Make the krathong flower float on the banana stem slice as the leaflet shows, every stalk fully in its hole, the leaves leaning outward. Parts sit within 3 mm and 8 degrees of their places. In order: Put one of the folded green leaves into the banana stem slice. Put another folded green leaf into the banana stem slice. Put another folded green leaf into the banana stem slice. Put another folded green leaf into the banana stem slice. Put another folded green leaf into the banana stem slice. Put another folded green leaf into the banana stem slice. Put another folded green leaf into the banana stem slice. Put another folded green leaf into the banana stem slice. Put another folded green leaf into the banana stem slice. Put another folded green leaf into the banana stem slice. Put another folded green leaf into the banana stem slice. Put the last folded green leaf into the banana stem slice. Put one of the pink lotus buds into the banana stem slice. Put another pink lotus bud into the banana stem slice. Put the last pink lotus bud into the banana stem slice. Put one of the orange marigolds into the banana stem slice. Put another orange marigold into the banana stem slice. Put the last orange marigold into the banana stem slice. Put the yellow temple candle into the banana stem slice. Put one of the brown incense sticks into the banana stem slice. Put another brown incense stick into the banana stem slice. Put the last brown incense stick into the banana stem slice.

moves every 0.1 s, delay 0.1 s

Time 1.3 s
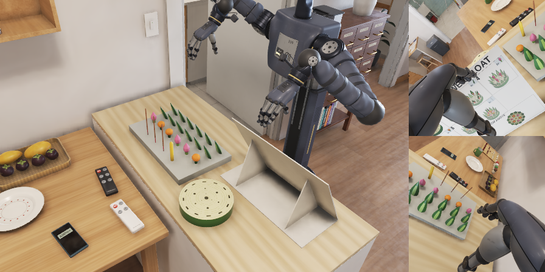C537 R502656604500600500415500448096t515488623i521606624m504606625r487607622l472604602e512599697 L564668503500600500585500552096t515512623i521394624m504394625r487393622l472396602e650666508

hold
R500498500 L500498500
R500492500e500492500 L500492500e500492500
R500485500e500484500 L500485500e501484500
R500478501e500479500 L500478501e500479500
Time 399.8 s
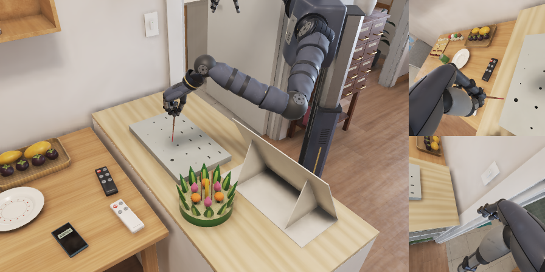C537 R527626665500600500400500506096t515488623i521606624m504606625r487607622l472604602e584577739 L482668503500600500599500487000t515458624i523451625m506449625r490460565l478461558e579645485

L535484451500504500500
L532485455500504500500e534478487
L529488458500504499500e523499496
L530492458500504499500
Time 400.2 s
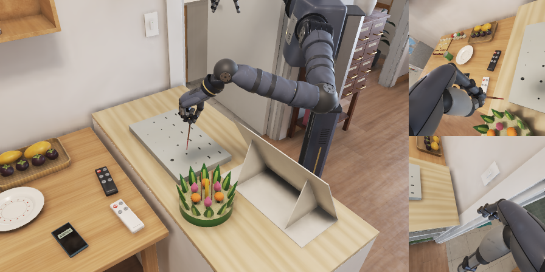C537 R527626665500600500400500506096t515488623i521606624m504606625r487607622l472604602e584577739 L495661483499600499598500481000t515458624i523451625m506449625r490460565l478461558e594637479

L528499461500503499500i500499500
L525507465
L518515476
L509520488
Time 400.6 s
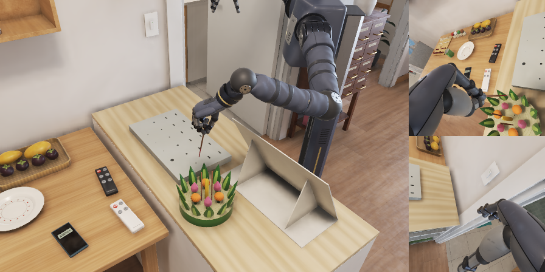C537 R527626665500600500400500506096t515488623i521606624m504606625r487607622l472604602e584577739 L505663469499600499597501478000t514458624i523453625m506449625r490460565l478461558e599645481

L503516497
L500508500
hold
hold
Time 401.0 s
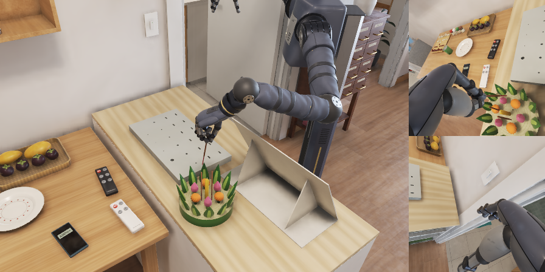C537 R527626665500600500400500506096t515488623i521606624m504606625r487607622l472604602e584577739 L506667468500600499598500478000t514459624i523452625m506449625r490460565l478461558e599647482

L501499500500501500500
L500494500499501500500
L500487500498500500500
L500480501494500499500
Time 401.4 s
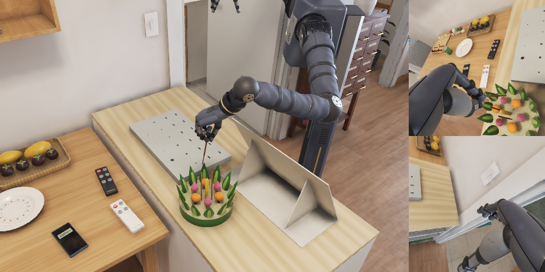C537 R527626665500600500400500506096t515488623i521606624m504606625r487607622l472604602e584577739 L506664468500600498597499477000t514459624i523452625m506449625r490460565l478461558e599645481

L500480502489500498500
L501493503485500498500
L502510503484500497500
L501519501488500498500
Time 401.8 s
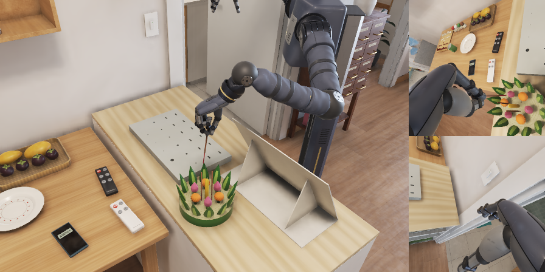C537 R527626665500600500400500506096t515488623i521606624m504606625r487607622l472604602e584577739 L507661468504598478597492478000t514459624i523452625m506449625r490460565l478461558e600642480

L500520500494500499500
L500513500
L500504500
hold
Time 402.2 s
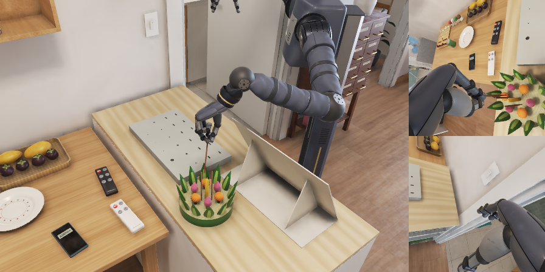C537 R527626665500600500400500506096t515488623i521606624m504606625r487607622l472604602e584577739 L507667468504596473597489479000t514459624i523452625m506449625r490460565l478461558e601644481

hold
L499501501502499498500
L499503500504499496500
L499507499503499496500
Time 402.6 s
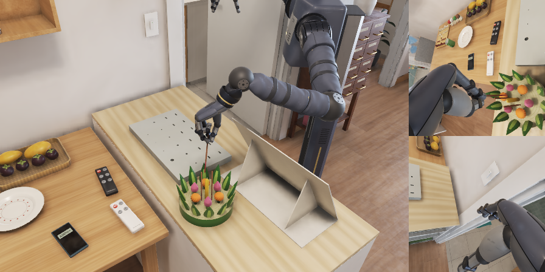C537 R527626665500600500400500506096t515488623i521606624m504606625r487607622l472604602e584577739 L507667468507597476597487479000t514459624i523452625m506449625r490460565l478461558e600643480

L499513500503499497500
L499523500e502503501
L500533500
L501537500
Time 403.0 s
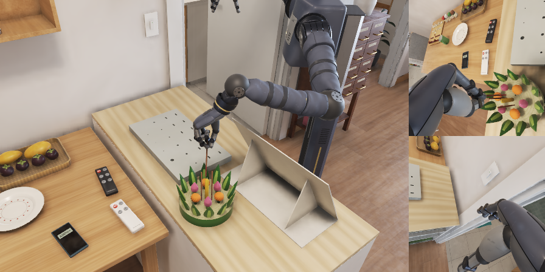C537 R527626665500600500400500506096t515488623i521606624m504606625r487607622l472604602e584577739 L506677468510597478597485480000t514459624i523452625m506449625r490460565l478461558e600644481

L500534500
L500527500500500500500
L500519500
L500512500
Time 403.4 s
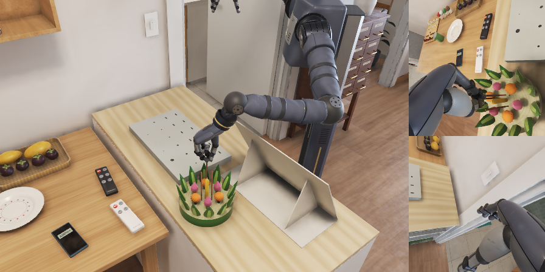C537 R527626665500600500400500506096t515488623i521606624m504606625r487607622l472604602e584577739 L506689468511597478597485480000t514459624i523452625m506449625r490460565l478461558e601649483

L500507500
hold
hold
hold
L501503501
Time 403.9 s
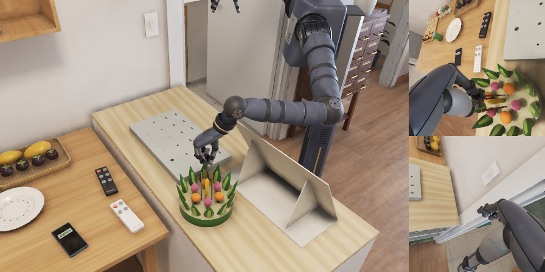C537 R527626665500600500400500506096t515488623i521606624m504606625r487607622l472604602e584577739 L506691468510597478597485480000t514459624i523452625m506449625r490460565l478461558e602650483

L501506501
L501506500
L500504499
L499504499
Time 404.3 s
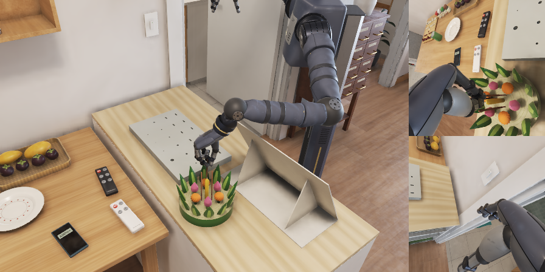C537 R527626665500600500400500506096t515488623i521606624m504606625r487607622l472604602e584577739 L507693468511597478597485480000t514459624i523452625m506449625r490460565l478461558e602651483

L499504499
L500504500
L501504501
hold
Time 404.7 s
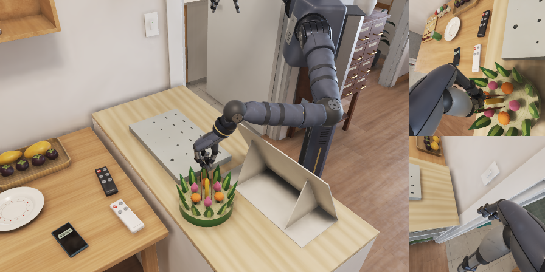C537 R527626665500600500400500506096t515488623i521606624m504606625r487607622l472604602e584577739 L507695468510597478597485480000t514459624i523452625m506449625r490460565l478461558e602651484

hold
hold
L500505500
L500510500
L500512500
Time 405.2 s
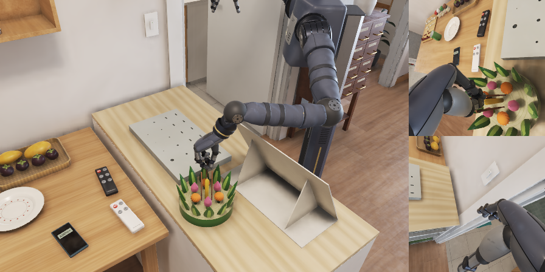C537 R527626665500600500400500506096t515488623i521606624m504606625r487607622l472604602e584577739 L507696468511597478597485480000t514459624i523452625m506449625r490460565l478461558e602652484

L499510500
L498506500
L497502501
L497500501
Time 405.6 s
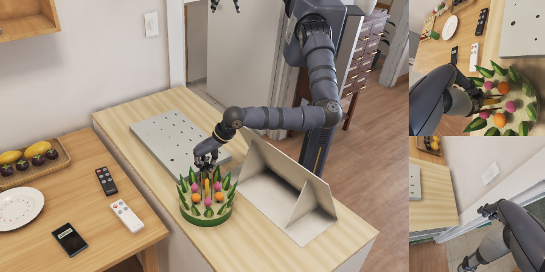C537 R527626665500600500400500506096t515488623i521606624m504606625r487607622l472604602e584577739 L506700468511597478597485480000t514459624i523452625m506449625r490460565l478461558e601653485

hold
hold
hold
Lt501499500i501497501m500499501
Lt501504500i502491502m500494501
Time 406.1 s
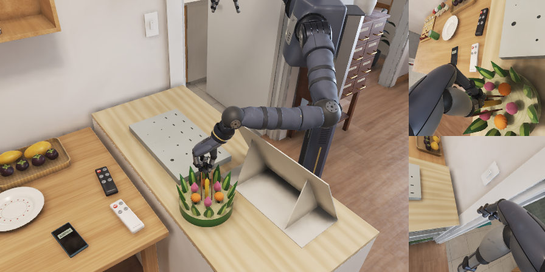C537 R527626665500600500400500506096t515488623i521606624m504606625r487607622l472604602e584577739 L505700468510597478597485480000t514459624i523452625m506449625r490460565l478461558e601653485

Lt501509500i502487501m500489500r500500501l501500501
Lt501511500i501485500m500489500
Li500486500m500492500
Li499492499
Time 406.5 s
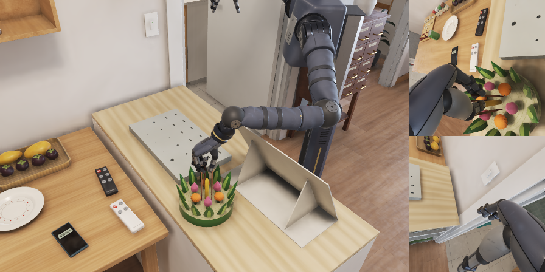C537 R527626665500600500400500506096t515488623i521606624m504606625r487607622l472604602e584577739 L505700468510597478597485480014t515468624i524440626m506438625r490460566l479461559e601653485

Li499498500
hold
L502499500i500501500
L506499499
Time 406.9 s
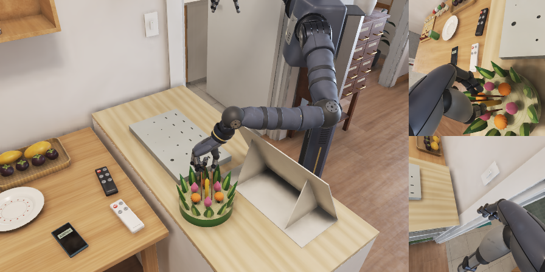C537 R527626665500600500400500506096t515488623i521606624m504606625r487607622l472604602e584577739 L505700468510597478597485480020t515471624i523435626m506436625r490460566l479461559e601653485

L508498498
L508497498
L505497499
L502499500
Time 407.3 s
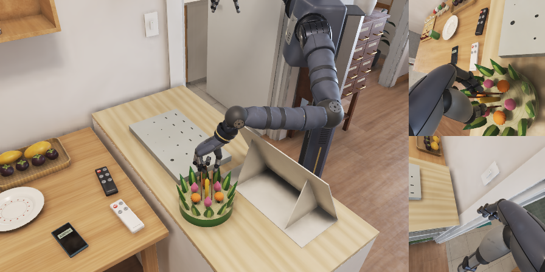C537 R527626665500600500400500506096t515488623i521606624m504606625r487607622l472604602e584577739 L508699467510597478597485480020t515471624i523436625m506436625r490460566l479461559e604653485

hold
hold
L500498500
L499495500
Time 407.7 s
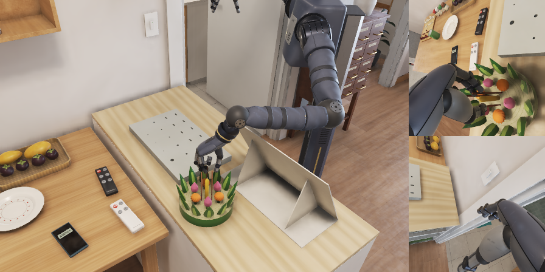C537 R527626665500600500400500506096t515488623i521606624m504606625r487607622l472604602e584577739 L509699467511597478597485480020t515471624i523436625m506436625r490460566l479461559e604653484

L499491501
L499487501
L499480500
L500474500
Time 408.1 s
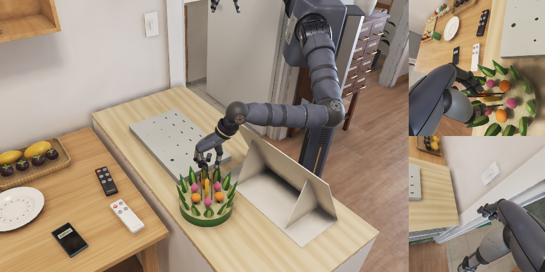C537 R527626665500600500400500506096t515488623i521606624m504606625r487607622l472604602e584577739 L508693468510597478597485480020t515471624i523436625m506436625r490460566l479461559e603651483

L500467500
L500462500
L500459500
L500460500
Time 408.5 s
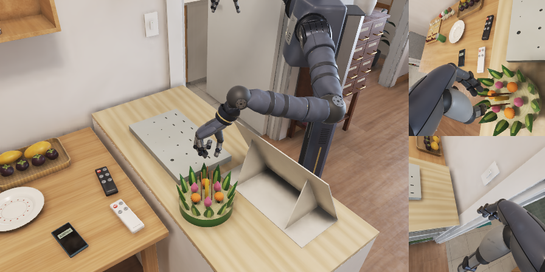C537 R527626665500600500400500506096t515488623i521606624m504606625r487607622l472604602e584577739 L508677468510597478597485480020t515471624i523436625m506436625r490460566l479461559e602645481

L500466500
L500474500
L500487500
L500495500
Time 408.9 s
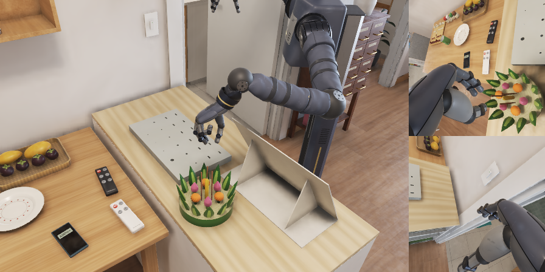C537 R527626665500600500400500506096t515488623i521606624m504606625r487607622l472604602e584577739 L508666468510597478597485480020t515471624i523436625m506436625r490460566l479461559e600641480

L500500500
hold
hold
hold
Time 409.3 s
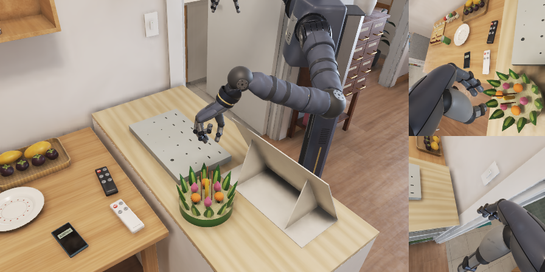C537 R527626665500600500400500506096t515488623i521606624m504606625r487607622l472604602e584577739 L508666468510597478597485480020t515471624i523436625m506436625r490460566l479461559e600641480

hold
hold
hold
hold
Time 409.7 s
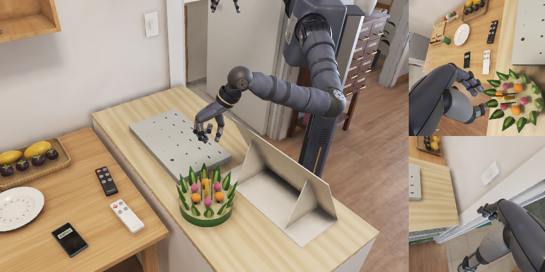C537 R527626665500600500400500506096t515488623i521606624m504606625r487607622l472604602e584577739 L508666468510597478597485480020t515471624i523436625m506436625r490460566l479461559e600641480

done
